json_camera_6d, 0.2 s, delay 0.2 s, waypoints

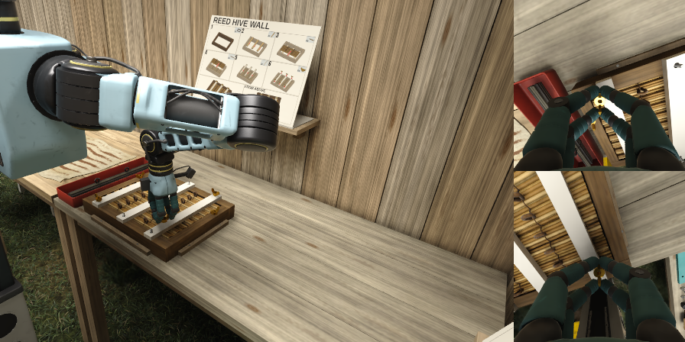R -251 121 927, -7 89 44, 56 40 -73, 0, tips 19 -8 130, 19 6 131, -19 7 130, -19 -7 130. L -341 -34 1229, -7 90 44, 56 40 -73, 0, tips 19 8 130, 19 -7 131, -19 -6 131, -19 8 130. Base. Camera 633, 7 -90 -44
{"right": {"position": [-0.251, 0.121, 0.927], "rotation": [0.829, -0.198, 0.523, 0.555, 0.401, -0.728], "gripper": 0.000, "thumb": [0.019, -0.008, 0.130], "index": [0.019, 0.006, 0.131], "middle": [-0.019, 0.007, 0.130], "ring": [-0.019, -0.007, 0.130]}, "left": {"position": [-0.341, -0.034, 1.229], "rotation": [0.826, -0.191, 0.531, 0.559, 0.398, -0.727], "gripper": 0.000, "thumb": [0.019, 0.008, 0.130], "index": [0.019, -0.007, 0.131], "middle": [-0.019, -0.006, 0.131], "ring": [-0.019, 0.008, 0.130]}, "base": [0.000, 0.000, 0.000]}

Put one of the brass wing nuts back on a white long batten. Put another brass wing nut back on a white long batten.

{"right": {"position": [-0.283, 0.136, 0.913], "rotation": [0.865, -0.170, 0.472, 0.497, 0.414, -0.762], "gripper": 0.001, "thumb": [0.019, 0.004, 0.124], "index": [0.019, -0.012, 0.121], "middle": [-0.019, -0.009, 0.121], "ring": [-0.019, 0.010, 0.121]}, "left": {"position": [-0.330, -0.021, 1.226], "rotation": [0.864, -0.165, 0.476, 0.499, 0.407, -0.765], "gripper": 0.000, "thumb": [0.019, -0.003, 0.125], "index": [0.019, 0.011, 0.121], "middle": [-0.019, 0.012, 0.121], "ring": [-0.019, -0.009, 0.121]}, "base": [0.000, 0.000, 0.000]}
